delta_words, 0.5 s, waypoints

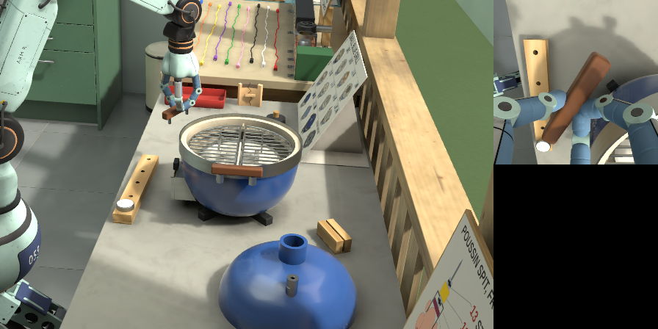R -127 707 1675, 0 100 3, 83 2 -56, 10, tips 0 -18 145, 6 9 141, -5 9 142. Base. Camera 901, 3 46 89, 100 -6 0

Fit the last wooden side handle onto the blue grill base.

R right 89 up 81 away 7 tipaway 1 cw 32 tipleft 1 open 13t500531480i475480475m525479475 B500500500
